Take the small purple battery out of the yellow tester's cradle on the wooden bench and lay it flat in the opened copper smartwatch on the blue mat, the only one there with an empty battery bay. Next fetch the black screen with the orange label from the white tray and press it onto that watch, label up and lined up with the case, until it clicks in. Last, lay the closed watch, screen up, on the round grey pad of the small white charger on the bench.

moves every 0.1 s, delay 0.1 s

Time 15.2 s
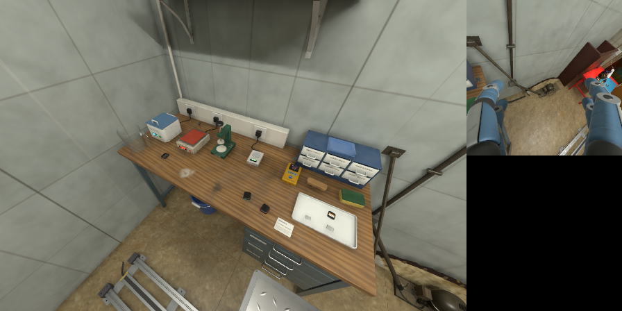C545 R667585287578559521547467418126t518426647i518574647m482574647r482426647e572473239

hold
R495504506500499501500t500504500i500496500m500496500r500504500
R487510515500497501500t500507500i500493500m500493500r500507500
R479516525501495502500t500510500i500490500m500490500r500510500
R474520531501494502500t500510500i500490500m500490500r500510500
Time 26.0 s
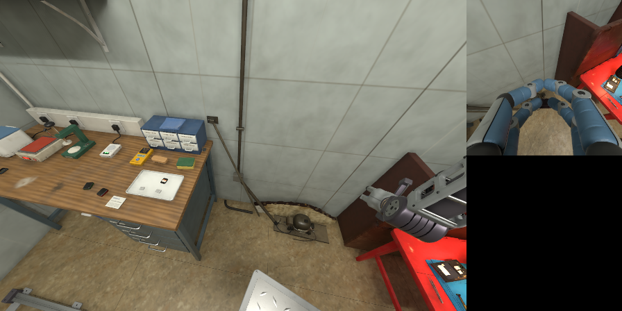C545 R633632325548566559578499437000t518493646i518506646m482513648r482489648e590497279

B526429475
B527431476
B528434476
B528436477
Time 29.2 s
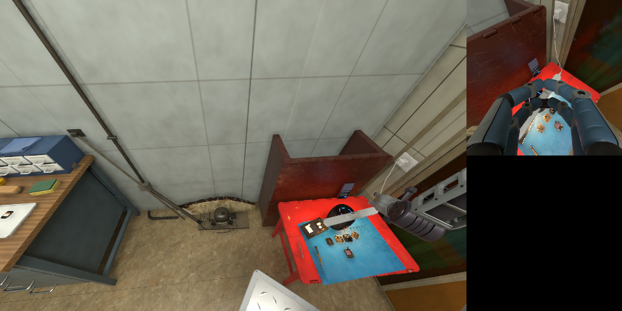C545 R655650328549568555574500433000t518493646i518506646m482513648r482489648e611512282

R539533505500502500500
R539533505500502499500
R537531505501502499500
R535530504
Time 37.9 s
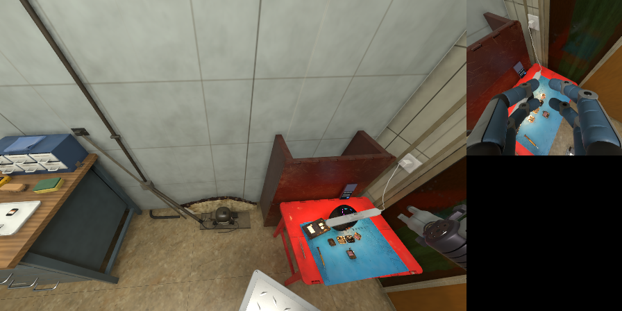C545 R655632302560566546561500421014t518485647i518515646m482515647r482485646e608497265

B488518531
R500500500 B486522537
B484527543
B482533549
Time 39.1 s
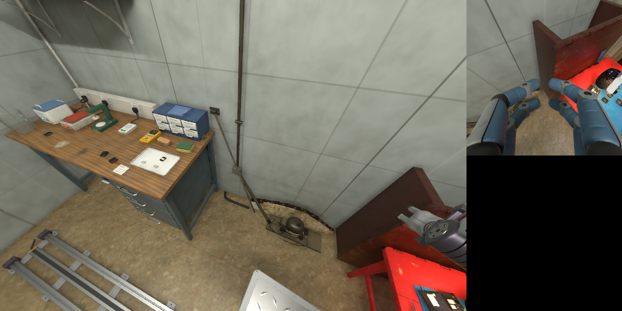C545 R655632302560566546561500421014t518485647i518515646m482515647r482485646e607497266

B494575583
B498576584
B502576585
B507576585
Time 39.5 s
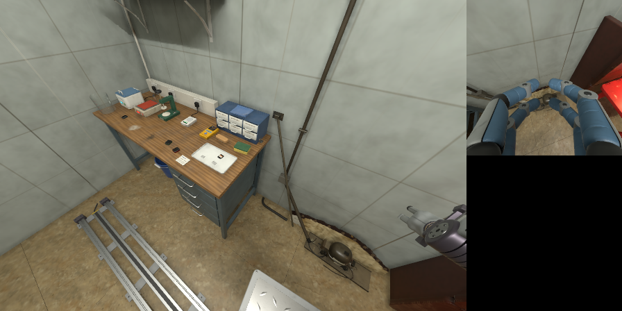C545 R655632302560566546561499421014t518485647i518515646m482515647r482485646e613497261

B512575584
B517572582
B520568581
B522564578
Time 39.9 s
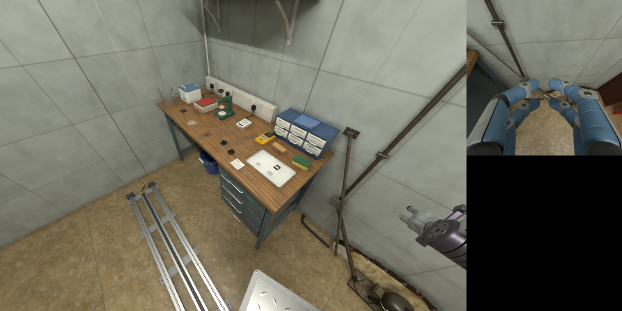C545 R655632302560566546561499421014t518485647i518515646m482515647r482485646e612497260

B525559575
B527553572
B527548568
B526542563
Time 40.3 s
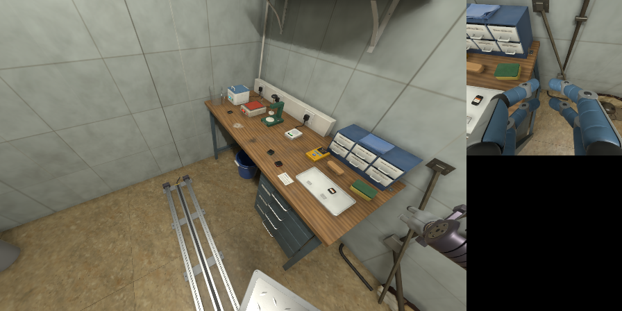C545 R655632302560566546561499421014t518485647i518515646m482515647r482485646e611497261

B525537558
B524531553
B523526547
B520522540
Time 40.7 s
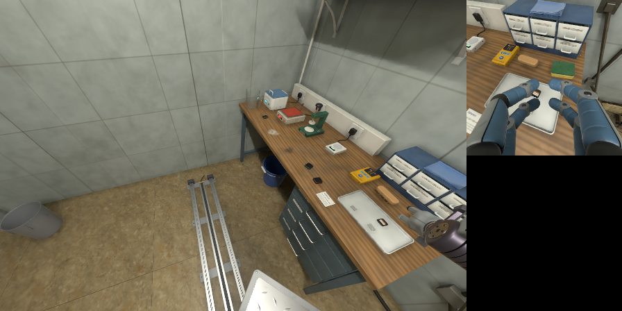C545 R655632302560566546561499421014t518485647i518515646m482515647r482485646e609496262

B516518534
B514513528
B511509521
B507507514
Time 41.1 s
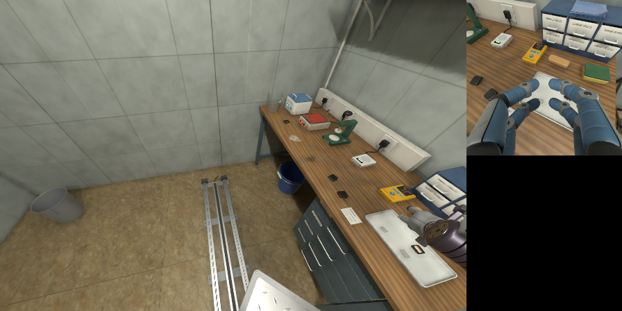C545 R655632302560566546561500421014t518485647i518515646m482515647r482485646e608497264

B503503507
hold
hold
hold
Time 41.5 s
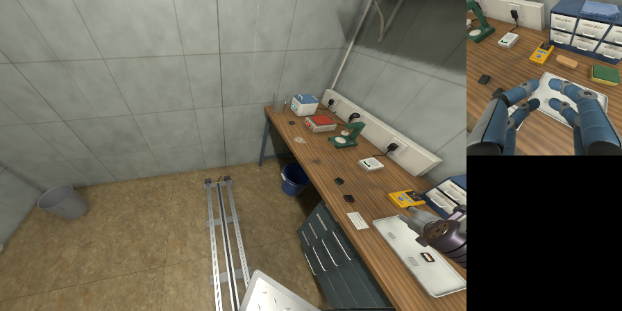C545 R655632302560566546561500421014t518485647i518515646m482515647r482485646e607497266

hold
hold
R508508495500506500500t500498500i500502500m500502500r500498500
R517515490501511500500t500494500i500506500m500506500r500495500
R523521487501515499500m500506500r500494500
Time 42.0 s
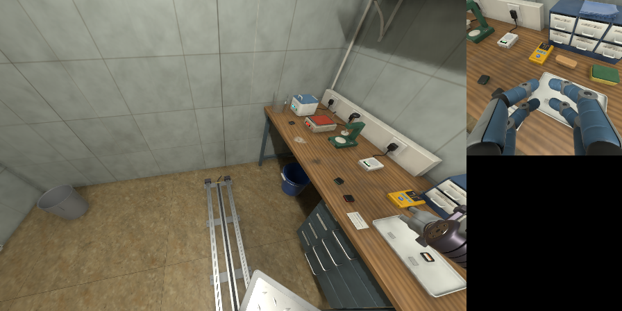C545 R656633301561566544559500419015t518485647i518515646m482515647r482484647e608498266

R525522485501517499500m500505500
R525525486500517498500
R526524485500518497500
R525524485500518497500
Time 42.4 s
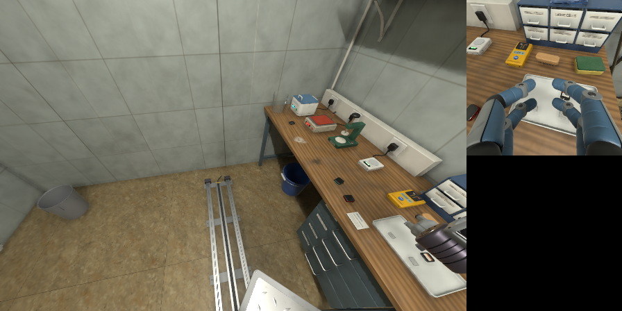C545 R667642295570564530539500408026t518479647i518521646m482521647r482479647e616507271

R525523485501517496500
R523521487501515496500
R520518489500513496500
R514514492500510497500
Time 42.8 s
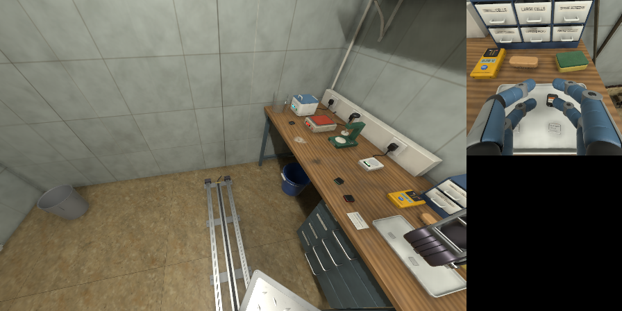C545 R677652288579560513516500401026t518479647i518521646m482522647r482479647e622519276

R509510494500507498500
R505505497500504499500
R502501499
hold
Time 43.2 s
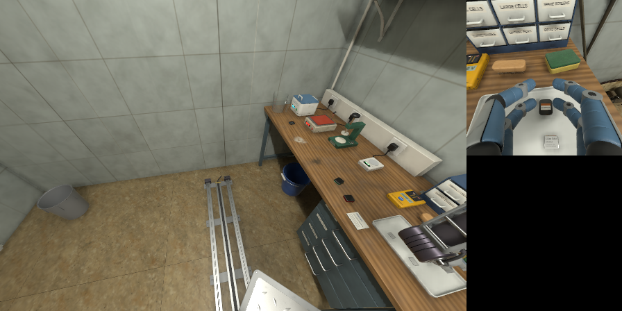C545 R682656285581558504506500400026t518479647i518521646m482522647r482479647e625525279

hold
hold
R500509500
R501518499
R501521499
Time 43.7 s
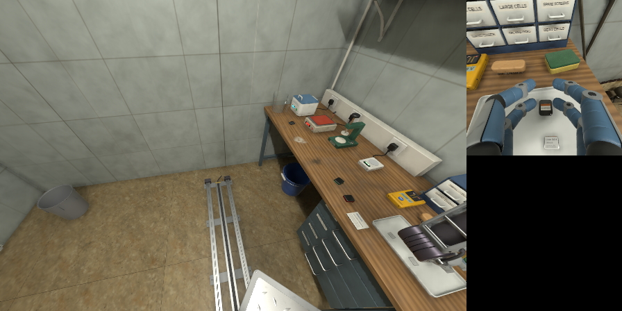C545 R682657286581558504505500400026t518479647i518521646m482522647r482479647e625526279

R500517499501500499500
R500513500
R500509500
hold
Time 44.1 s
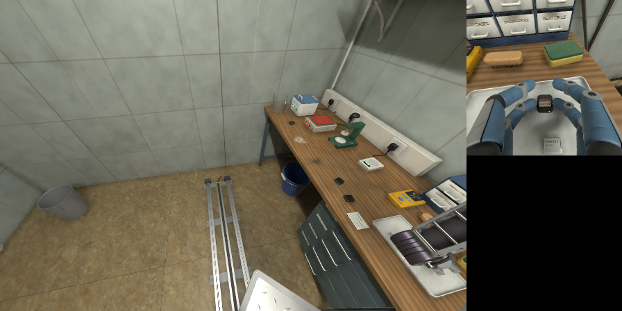C545 R682664285582557505505500400026t518479647i518521646m482522647r482479647e628533281

hold
hold
Rt500504500i500497500m500496500r500503500
Rt500506500i500496500m500495500r500505500
Rt500506500i500496500m500495500
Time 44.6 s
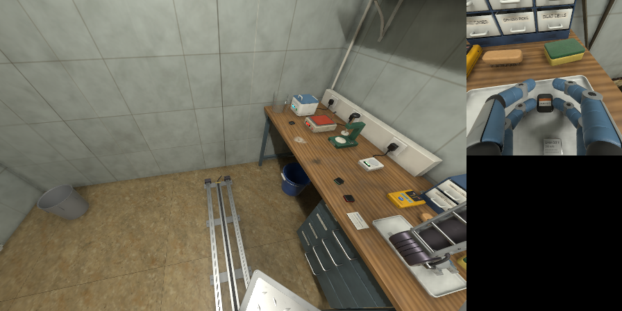C545 R682665285582557505505500400025t518480647i518521646m482521647r482479647e629534281

Rt500506500i500496500m500495500r500505500
Rt500506500i500496500m500495500r500505500
Rt500506500i500496500m500495500r500505500
R500501500t500506499i500495500m500499499r500501499
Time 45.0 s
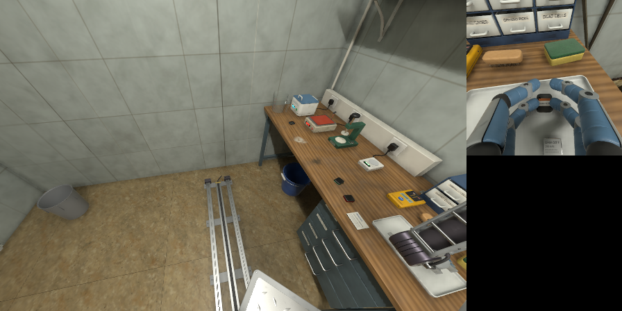C545 R682665285582557505505500400012t518488647i518516646m482516647r482483647e629534281

Rt500506499i500495500m500499499r500500499
Rt500505500i500495500
Ri500495500
Ri500495500
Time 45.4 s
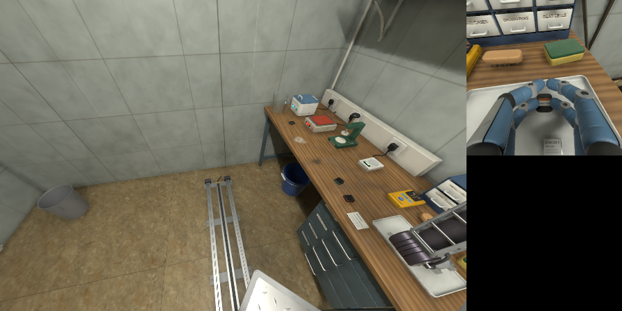C545 R682665285582557505505500400000t518495646i518511646m482516647r482483647e629534281

Ri500495500
Rt500503499i500497499m500496499r500503499
Rt500505498i500495497m500494498r500506498
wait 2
R499492500
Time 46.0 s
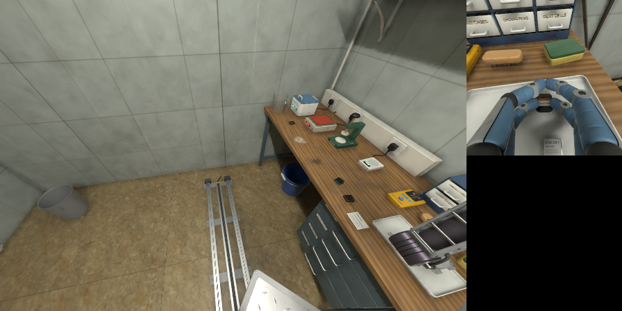C545 R682665285582557505505500400000t518496647i518509647m482516647r482483647e629534281

R497479501499499501500
R490468506499495502500
R481465513499488504500
R473467518499483505500t500503498i500495498
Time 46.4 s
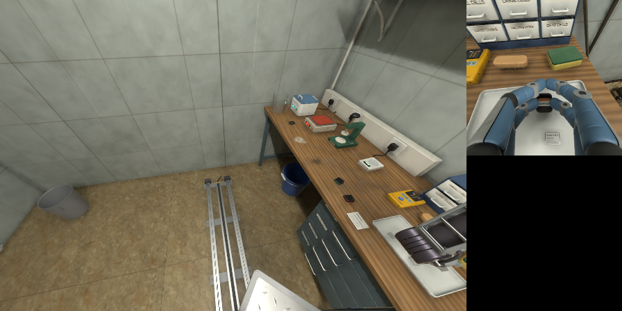C545 R679656287580559508510500401000t518496647i518509647m482516647r482483647e625526279

R469470521499481505500
R468473522499480504500i500496498
R468473522500480503500
R469474522500480503500
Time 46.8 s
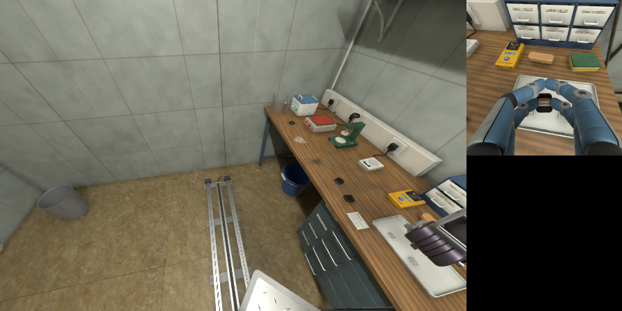C545 R666644296572564528537499407000t518496646i518509646m482516647r482483647e616511275

R470475522500481502500
R473478519499482501500t500502499
R477481516499485501500
R485487511500490500500
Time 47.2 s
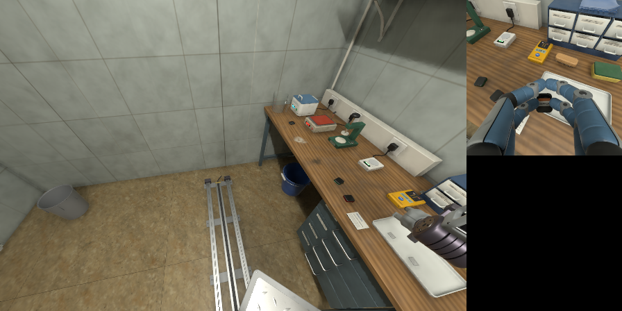C545 R654634305561566544559499420000t518496646i518509646m482516647r482483647e607500270

hold
R499499501
hold
hold
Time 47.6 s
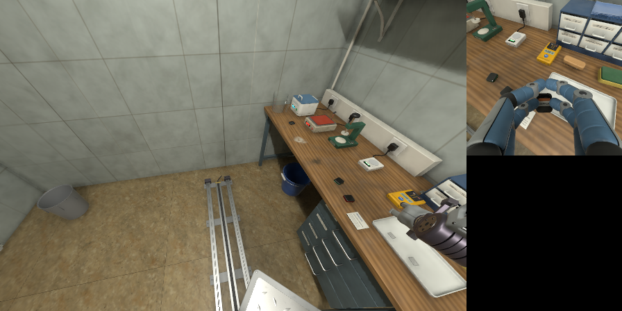C545 R651631307558566548564500423000t518496646i518509646m482516647r482483647e604496269

hold
B499499498
B497497494
B493495488
B489492481
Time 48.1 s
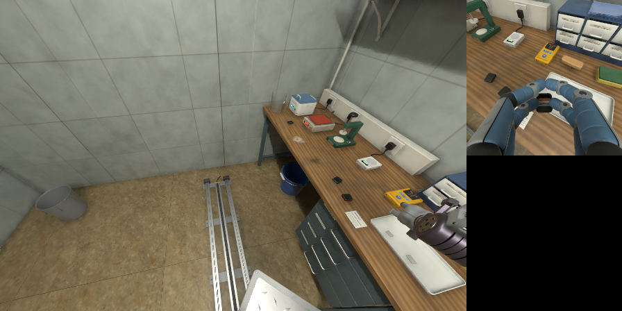C545 R651632307558566548564500423000t518496646i518509646m482516647r482483647e604496269

B486487473
B483483467
B479480461
B475477455
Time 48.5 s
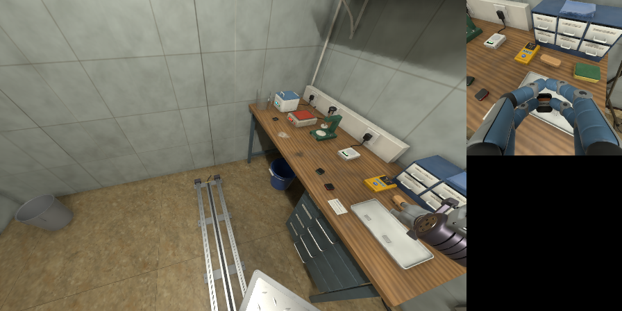C545 R651632307558566548564500423000t518496646i518509646m482516647r482483647e603496271

B473472449
B471466444
B469462439
B467457434
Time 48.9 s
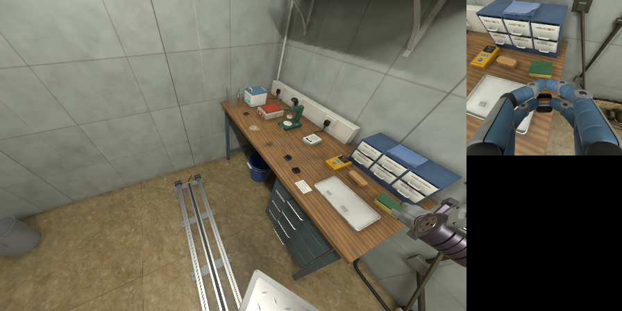C545 R651632307558566548564500423000t518496646i518509646m482516647r482483647e601496273

B467451430
Ri500497498 B467446427
B468441424
B470436422
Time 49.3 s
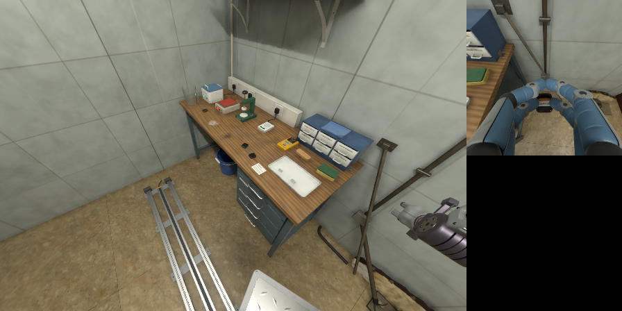C545 R651632307558566548564500423000t518496646i518509646m482516647r482483647e600496274

B472432419
Ri500496499 B475429418
B480427417
B484425417
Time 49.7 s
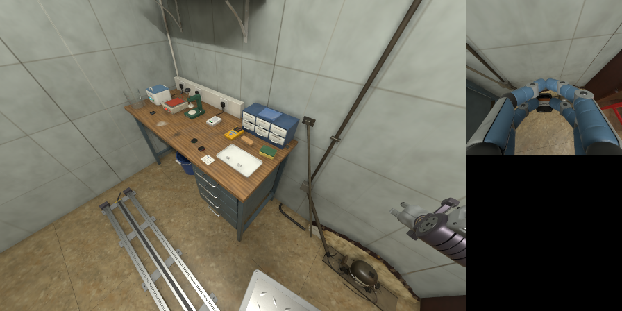C545 R651632307558566548564500423000t518496646i518509646m482516647r482483647e598496273

R500500500500500500500 B488425417
B493425418
B498427420
B503429422
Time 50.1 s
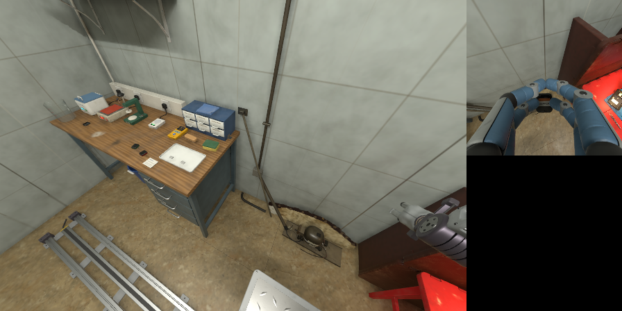C545 R651632307557566549564500424000t518496646i518509646m482516647r482483647e598496272

B506433424
B509438427
B512443431
B514448436
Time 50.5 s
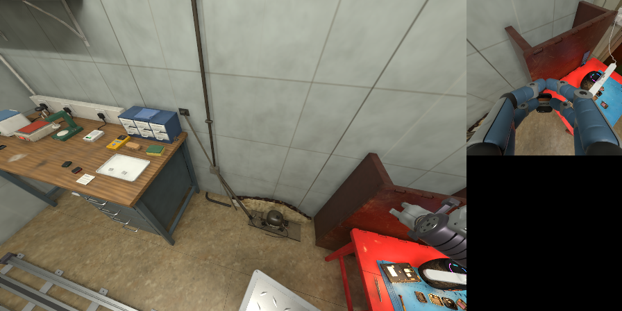C545 R651632307557566549564500424000t518496646i518509646m482516647r482483647e599496271

B514453440
B515458445
B515464450
B514469456
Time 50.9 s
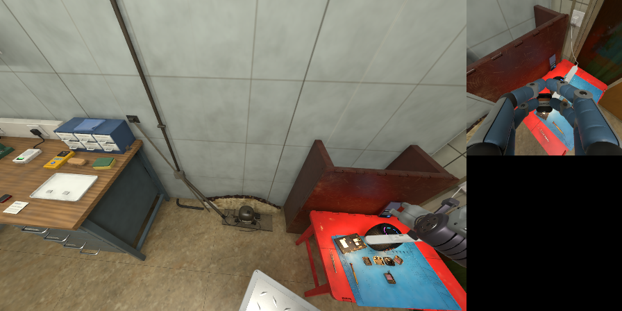C545 R651632307557566549564500424000t518496646i518509646m482516647r482483647e601496270

B513475462
B511480469
B509484475
B507489481
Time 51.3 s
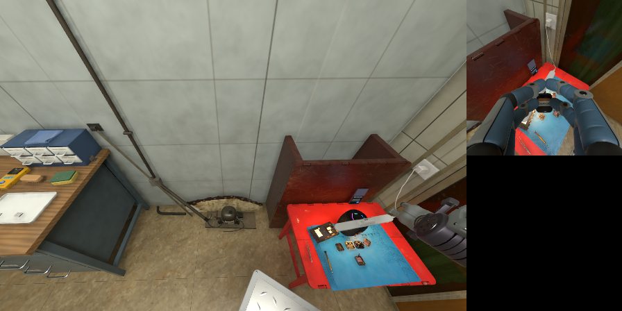C545 R651632307558566549564500423000t518496646i518509646m482516647r482483647e603496269

B504493488
hold
hold
hold
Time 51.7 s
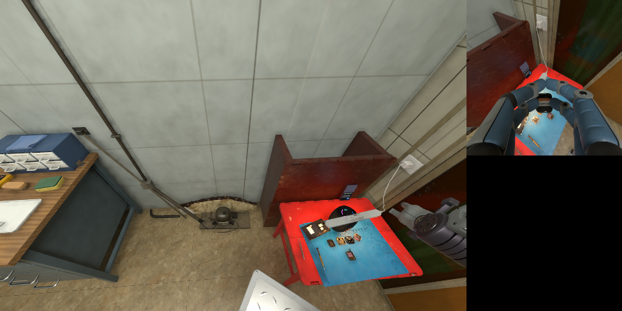C545 R651632307558566548564500423000t518496646i518509646m482516647r482483647e605496268

hold
hold
R508511502499500501500
R516522505499499502500
R524533507498499503500
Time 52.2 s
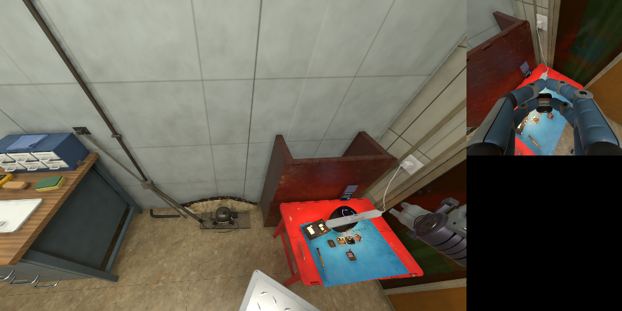C545 R652633308557566548564500423000t518496646i518509646m482516647r482483647e606498269

R527537507498499503500
R530541508498499503500
R530542508499498502500
R530543508499498502500
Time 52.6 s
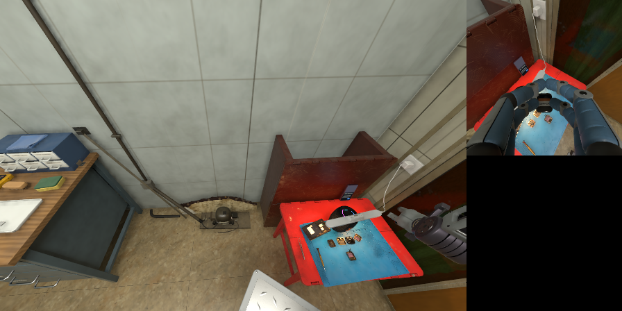C545 R663648311554570547565501424000t518496646i518509646m482516647r482483647e618511273

R529543509499498502500
R528544509498498501500
R526545508499498500500
R522547508499498500500
